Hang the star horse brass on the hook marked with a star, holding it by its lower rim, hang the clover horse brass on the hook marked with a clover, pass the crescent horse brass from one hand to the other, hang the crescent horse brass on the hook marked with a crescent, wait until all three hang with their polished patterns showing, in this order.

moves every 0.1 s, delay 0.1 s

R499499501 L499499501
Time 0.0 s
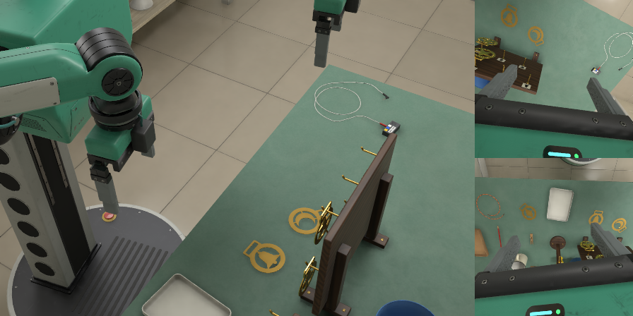C545 R456665403500600500534500594110e371604367 L538661483500600501534500594110e517619573

L499501502499496502500
L498504502498490505500
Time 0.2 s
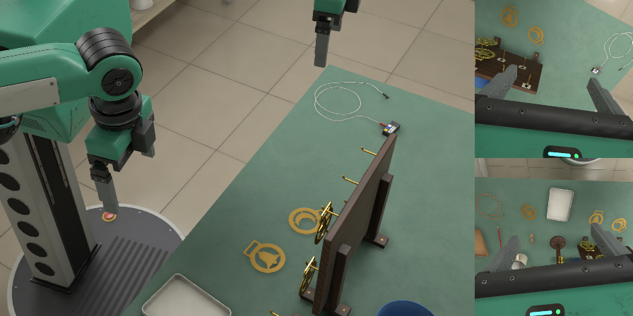C545 R456665403500600501534500594110e371604367 L538661483499600501533500594110e517619573

R499502500502504501500 L496508502495483509500
R499507499505509502500 L495511502493477513500
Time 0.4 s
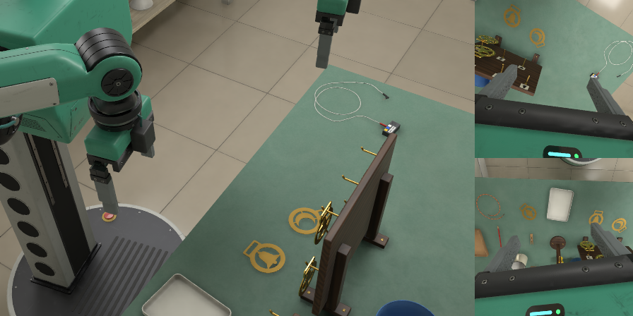C545 R456665403500600501534499594110e371604367 L537662483495600498524503597110e517620574

R499513497510516503500 L495512502491474515500
R499518495514523504500 L494512501490474517500e504518521
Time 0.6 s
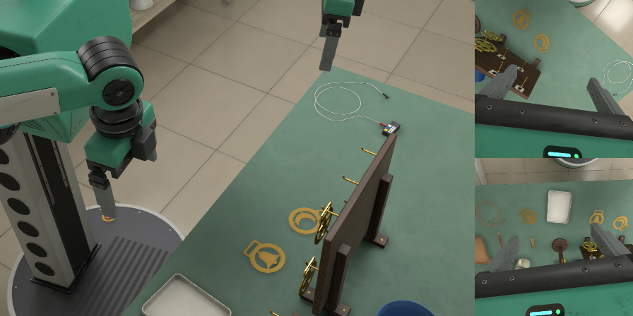C545 R456667403498600506542495591110e371605367 L536665483486599491506510599110e518623577

R499522495516526505500 L493512501490474518500e503519524
R500522496518527505500 L494512501489475518500e502522527
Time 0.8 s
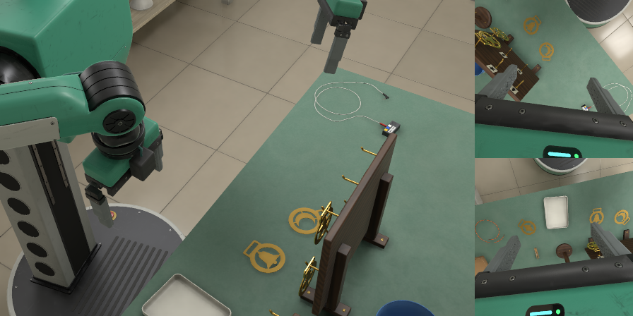C545 R456671401497598518558487580110e370610364 L535668483476595480485516598110e519627581

R502522498519526504500 L495512501489475518500
R503522500519525504496 L496511501489475519500
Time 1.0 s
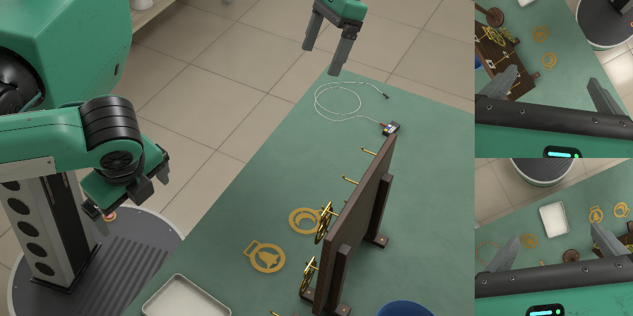C545 R456676400498595532573480565110e368615361 L534671483469590468465520591110e520631587

R504521502520525504500 L496511500489476519500
R505521503521525504500 L496511501488477519500
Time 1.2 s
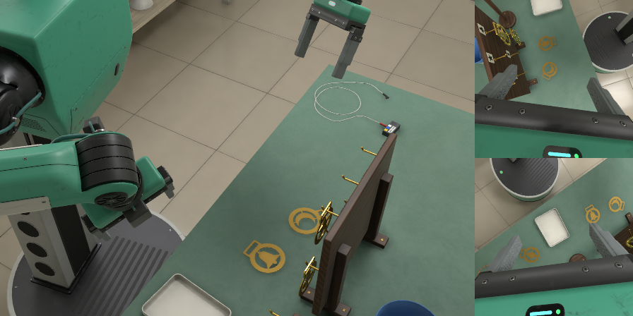C545 R457681400502589545584474548106e366623357 L533673483464582456446520582110e520636593

R506521504522524503500 L496510501488477519500e494524530
R507520507523523503500 L497510502489476520500e492522529
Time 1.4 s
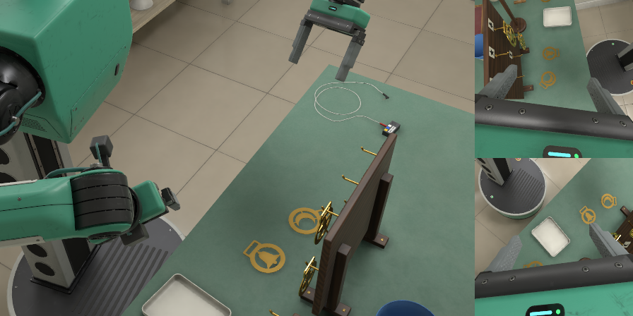C545 R459686401509581558592470527106e363632354 L533676483462573443430518569110e519642599

R509519509523521503500e488550492 L498510502490476520500e491522528
R511519510523520503500e490536497 L499510502490477520500e491523526
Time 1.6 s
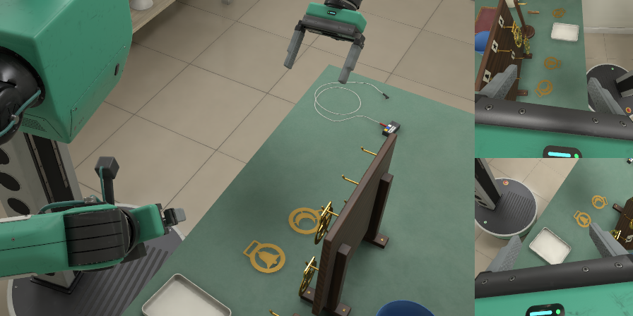C545 R461690403518571569595470507106e360644352 L532678483463562431417511555110e517646606

R513518512524519503496e493522499 L500509503490477520500e489520525
R515518515525518504500e498520499 L500510504490477520500e488518525
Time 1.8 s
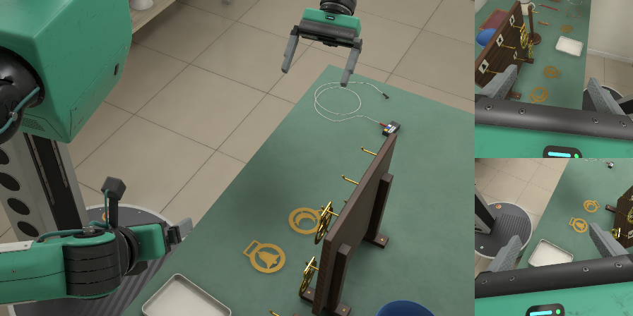C545 R464695405526558577595472488106e357652351 L532680483467552421408501539110e515651612

R518518517526518505500e503535497 L501510504491476519500
R521518519527517505500 L502510504491476519500
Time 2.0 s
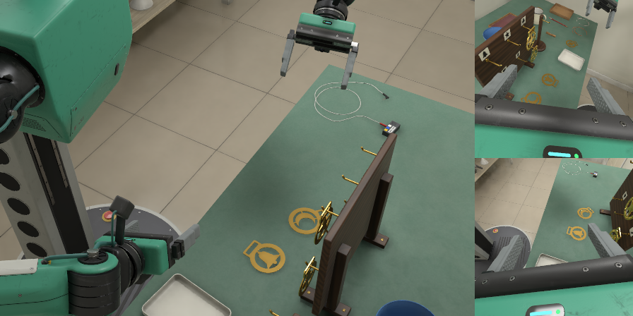C545 R467698408535544583594479472102e357656351 L533682483475542413403490523110e512654617

R526516521528516506497 L502510504492475520500
R531515523528515508500 L503510505492475519500
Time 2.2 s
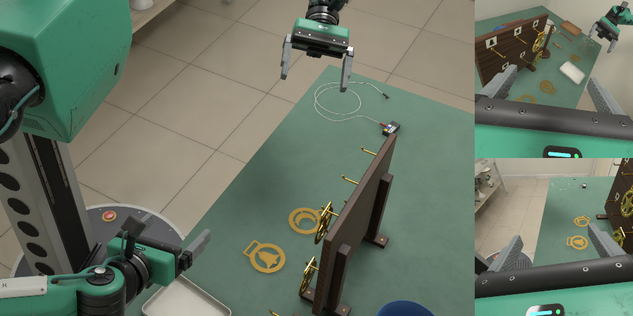C545 R473702413543529585590490457099e358666350 L533685484486534407403476506110e509657622

R539513523527515510500e520577510 L504509506492474518500
R547511523525516513500 L505509507493473517500
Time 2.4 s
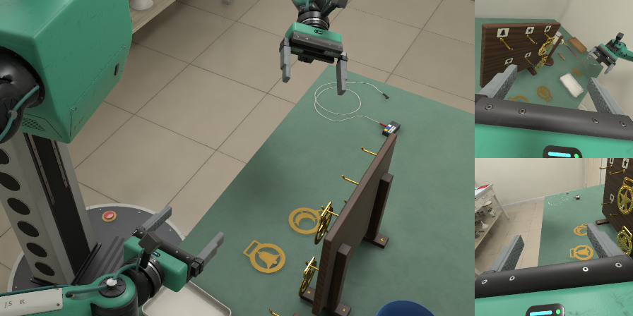C545 R480705417551514585585506448099e360683351 L534687485499528404408463490110e507658626

R554509520521517514496 L505508508493473516500
R558506515516518514500 L506508508494472515500
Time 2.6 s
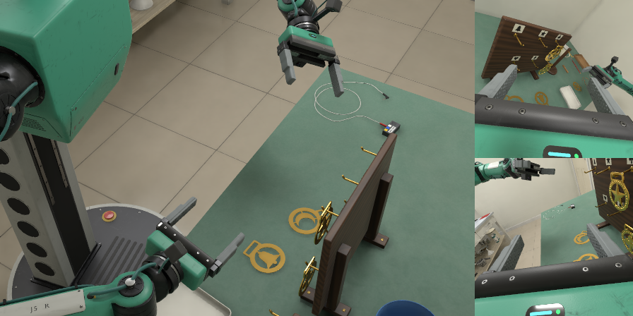C545 R491708422559505581577525442095e365697354 L535689486515525404417451474110e505655627

R552502509511516512500 L506507509495474512500
R539499503506513509500 L505505508497479508500
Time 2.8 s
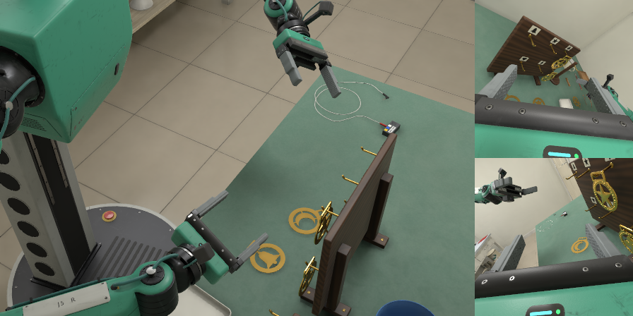C545 R503709426568504573567539437095e374705355 L537691488532523408429441461110e505649627

R522499499502509505500 L503504506498486505500
R508498499
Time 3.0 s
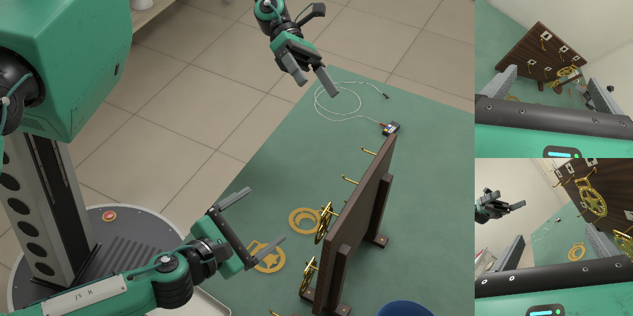C545 R511709426573505568559545433095e382705354 L538692490543523413438437453110e505645625

hold
hold
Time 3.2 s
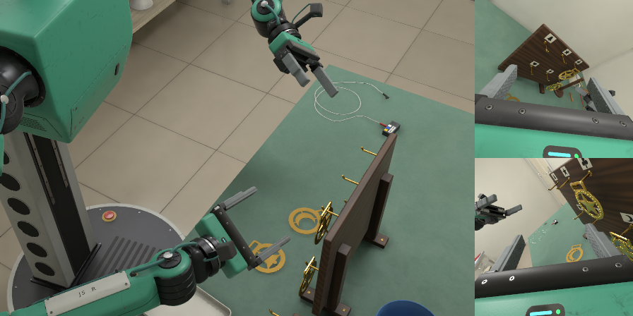C545 R512709426574506567557546432095e383704354 L538692490545523414441436451110e506644624

hold
hold
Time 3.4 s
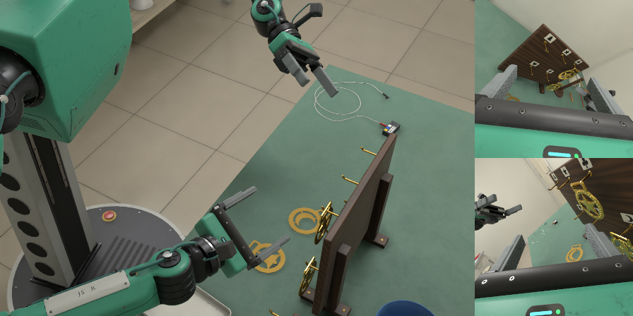C545 R512709426574506566557545432095e383703354 L538692490545523414440436451110e506644624

hold
L498498501
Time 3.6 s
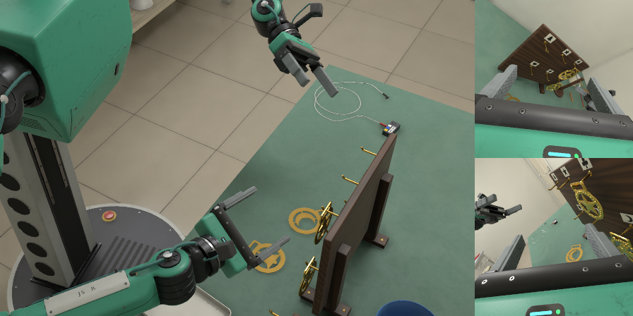C545 R512709426574506566557545432095e383703354 L538692490545523414440436451110e506644624

hold
hold
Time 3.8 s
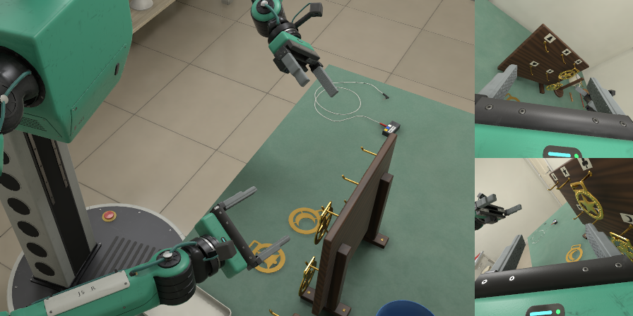C545 R512709426574506566557545432095e383703354 L538692490545523414440436452110e506644624

hold
R507505499
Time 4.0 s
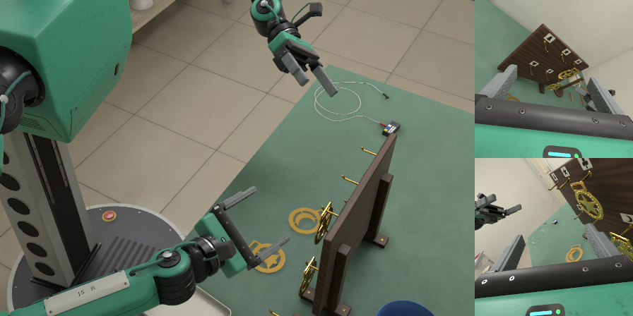C545 R512709426574506566557545432095e383703354 L538692490545523414440436452110e505644624

R515512497500499500500
R522518496500498501500
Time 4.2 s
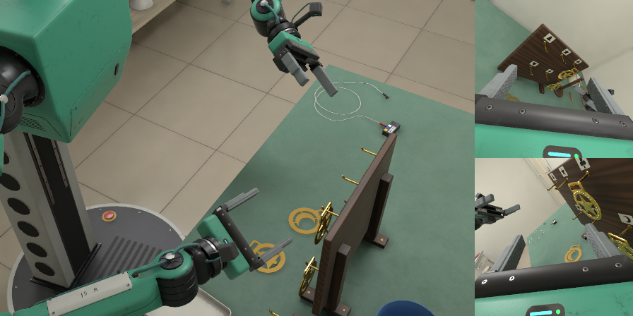C545 R514711426574506567558545432095e384704354 L538692490545523414440436452110e505644624

R525520496
R524517500500499500500
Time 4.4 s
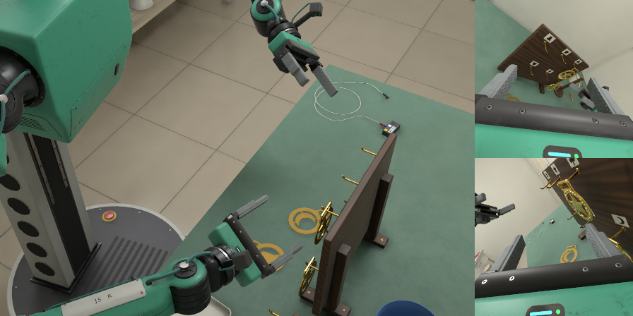C545 R519715425573506568558546433095e388708356 L538692490545523414440436451110e505644624

R521511506
R518505511
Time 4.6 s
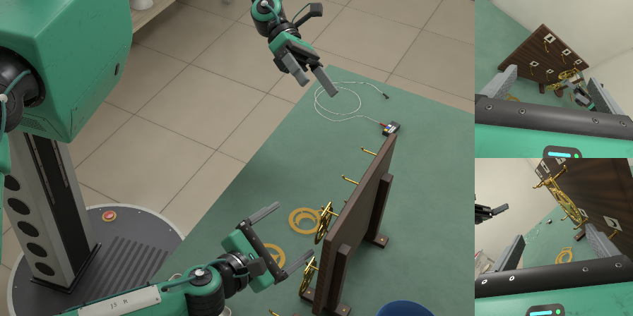C545 R524718425573506569559546433095e393712358 L538692490545523414440436451110e506644624

R516502514
R515500515
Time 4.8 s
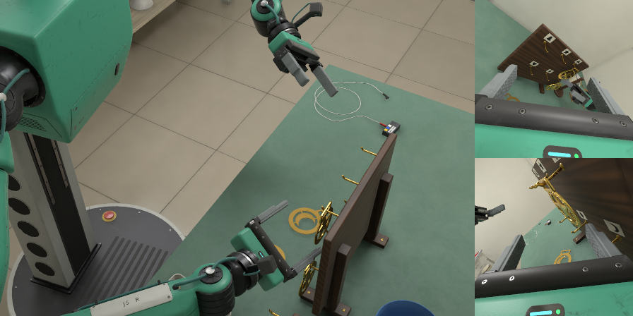C545 R528719428573506569559546433095e397714360 L538692490545523414440436452110e505644624

R513500514500500500485
R507501508
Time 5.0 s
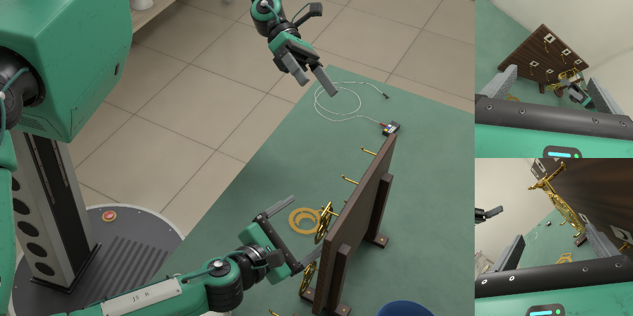C545 R531719431573506569559545433094e402714361 L538692490545523414440436452110e505644624

R501501503500500500467
R497502501
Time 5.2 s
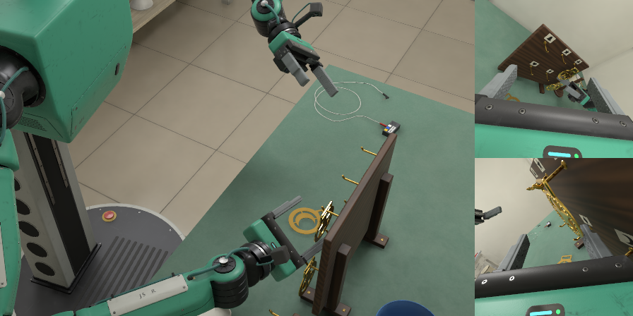C545 R533720432572506569559546433070e404715361 L538692490545523414440436452110e505644624

R497503502500500500463
R497503502
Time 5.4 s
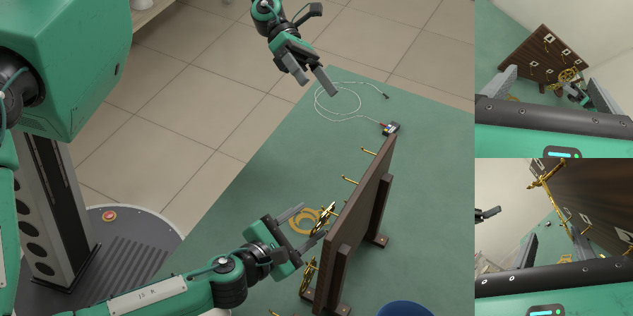C545 R532721432572506569559546433042e404715361 L538692490545523414440436452110e505644624

R498502502
R498501501 L499499500
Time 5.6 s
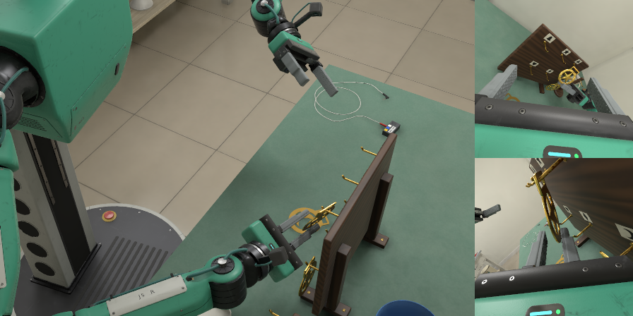C545 R532721433572506569559546433022e404716362 L538692490545523414440436452110e505644624

hold
hold
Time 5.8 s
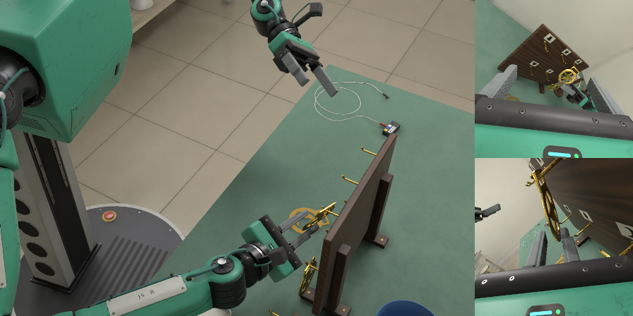C545 R532722433572506569559546433022e403716362 L538692490545523414440436452110e505644624

R499499500500500500478
hold
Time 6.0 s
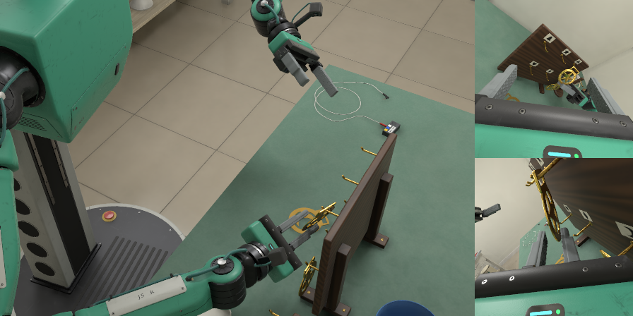C545 R532722433572506569559546433020e403716362 L538692490545523414440436452110e506644624

hold
hold
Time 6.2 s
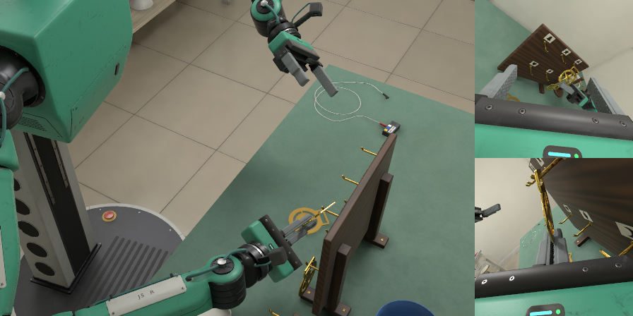C545 R532722433572506569559546433003e403716362 L538692490545523414440436452110e506644624

hold
hold
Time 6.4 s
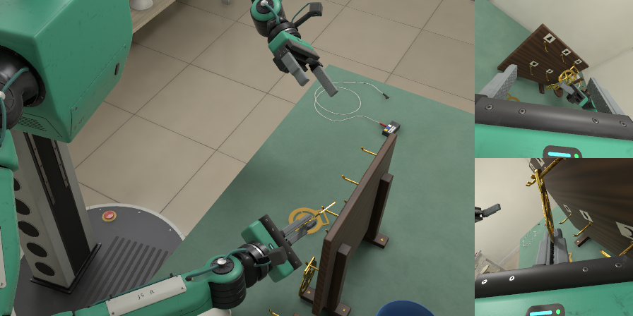C545 R532722433572506569559546433003e403716362 L538692490545523414440436452110e506644624

R496495502
R493491504
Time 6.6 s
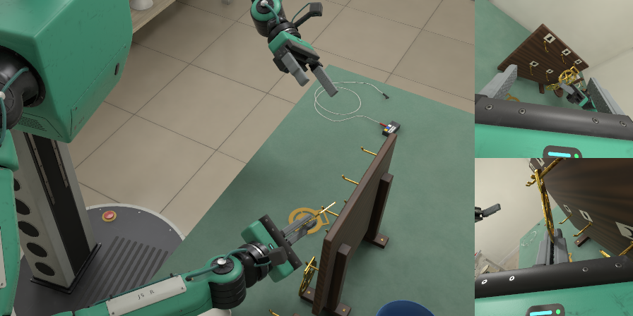C545 R532722433572506569559546433003e403716362 L538692490545523414440436452110e506644624

R492488505
R492488506
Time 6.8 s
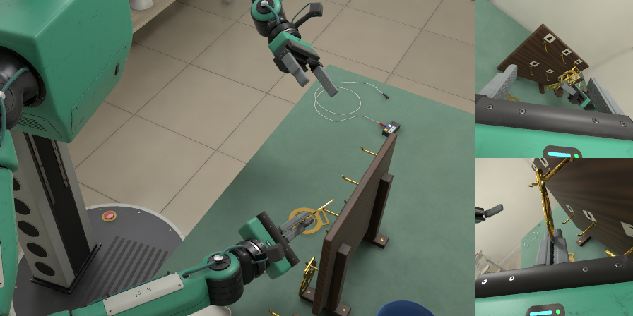C545 R530720434573506568559546433003e403715361 L538692490545523414440436452110e506644624

R493489507500499499500
R497491511500498499500
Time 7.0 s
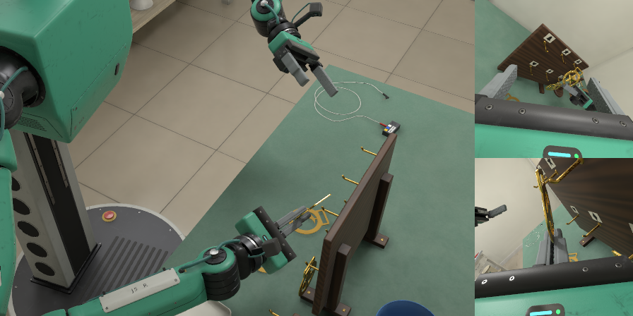C545 R529717435573506569559546433003e402713360 L538692490545523414440436452110e506644624

R506494522500496500500 L499499500500499500500
R514496533501493500500
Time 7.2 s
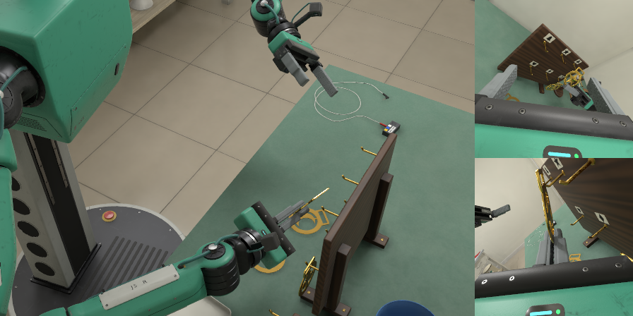C545 R529716438571506570560545434003e403712359 L538692490545523414440436451110e506644624

R518497538500492500500
R518499536500492499500
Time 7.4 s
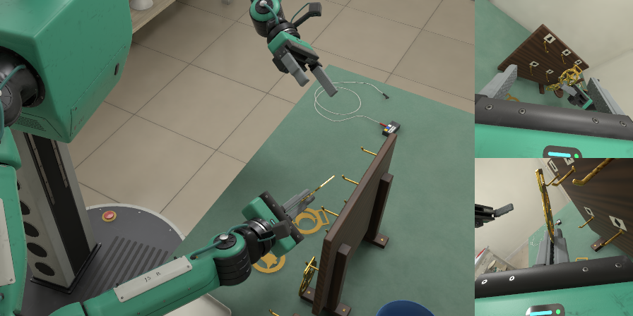C545 R532716445567506574564546439003e409713361 L538692490546523414441436451110e506644624

R515502523500495499500
R510505508500498500500e514505509
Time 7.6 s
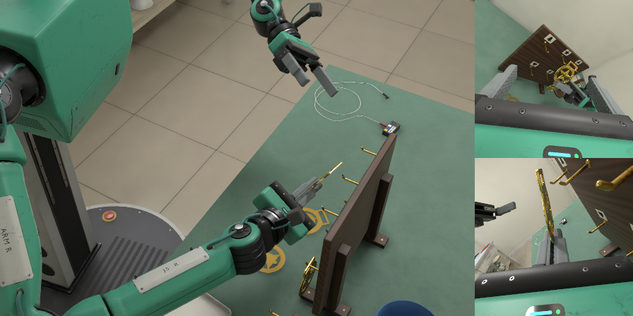C545 R536716452563506578568545442003e417714364 L538692490546523414441436451110e506644623

R504503500e506501503
Re503500501
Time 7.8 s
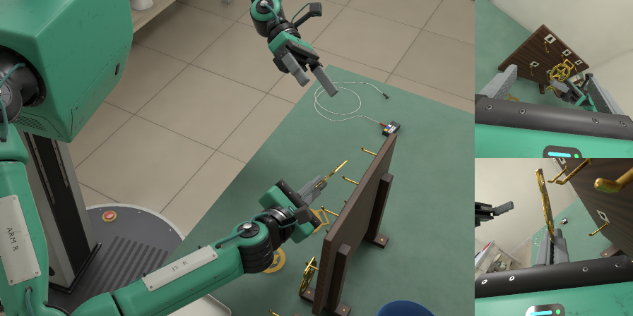C545 R538717453562506578568545442003e420715366 L538692490546523414441436451110e506644624

hold
hold
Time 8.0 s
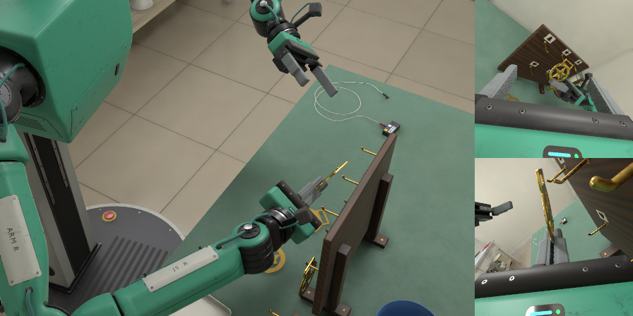C545 R538717453562506578568545442003e420715366 L538692490546523414441436451110e506644624

R501502498
R503504496
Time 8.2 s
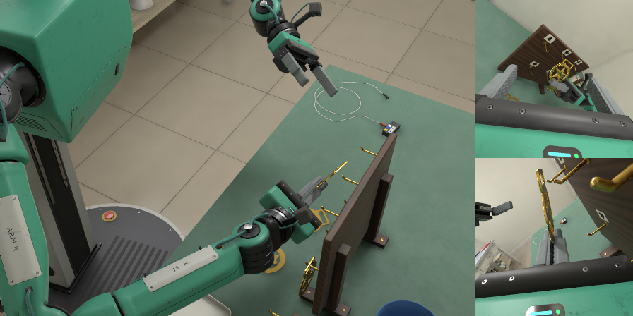C545 R538717453562506578568545442003e420715366 L538692490546523414441436451110e506644624

R503506496
R503506497
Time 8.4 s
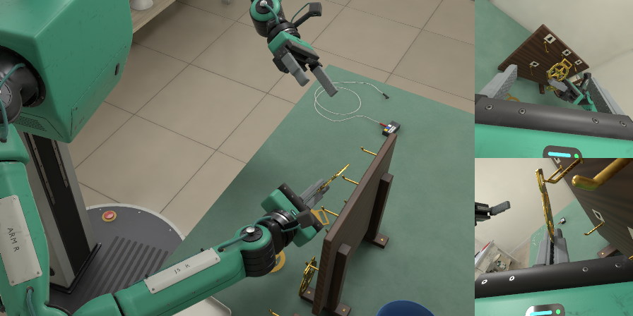C545 R539718452562506578568545442003e420716367 L538692490546523414441436451110e506644624

R504505496
R503504496
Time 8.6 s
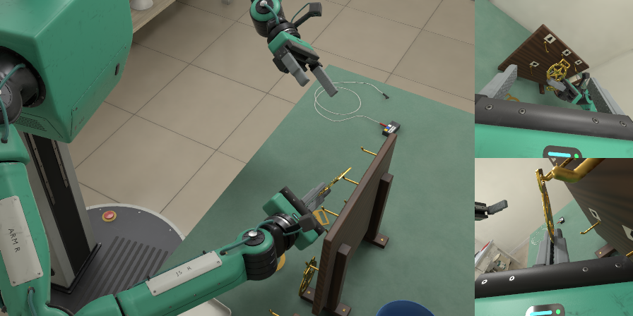C545 R540720451562506578568545442003e420717368 L538692490546523414441436451110e506644624

R501503498
R500501499500500500515
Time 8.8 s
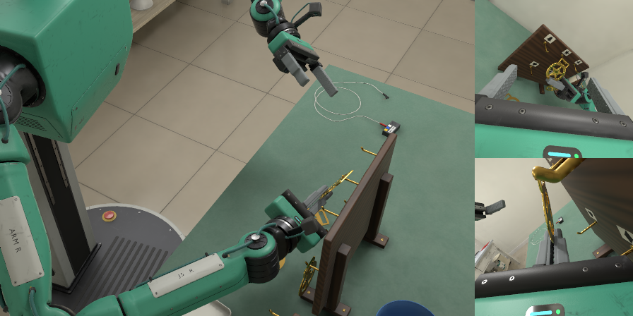C545 R541721451562506578568545442003e420718369 L538692490546523414441436451110e506644624

hold
hold
